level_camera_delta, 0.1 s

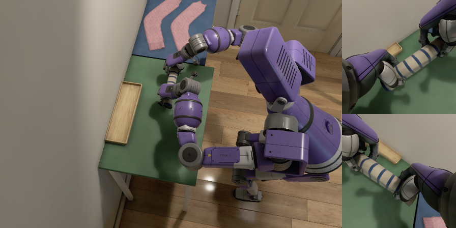R -7 1340 864, -1 99 -10, -100 0 6, 23, tips 15 27 124, 24 65 125, 6 65 125, -10 40 64. L -30 1341 738, 3 99 10, 95 0 -30, 23, tips 15 -27 124, 24 -66 125, 6 -64 125, -10 -40 65. Base. Camera 1402, -1 90 43, 100 2 0

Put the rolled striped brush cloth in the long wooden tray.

R497499498500500500498t500502500i500498499m500500500r500500499 L497500497500500500498t500499500i500501499m500499500r500500500 B500500500
